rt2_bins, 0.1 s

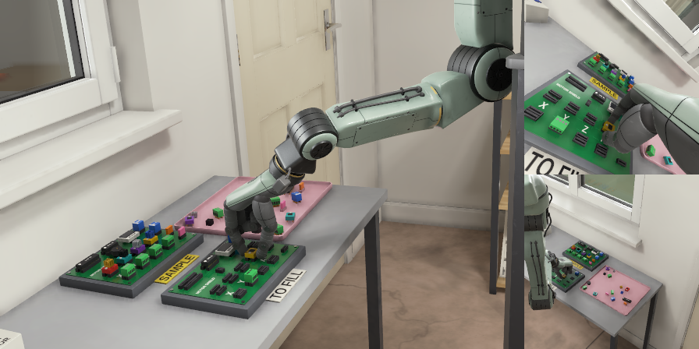R 305 357 42, 3 0 -100, 93 36 3, 7, tips 19 39 148, 21 76 150, 8 54 76, -13 52 67. Camera -623 1045 576, 75 -58 -32, -64 -77 -9

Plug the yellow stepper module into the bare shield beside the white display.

0 128 127 131 128 128 126 238 129 128 128 128 128 128 128 128 128 128 128 128
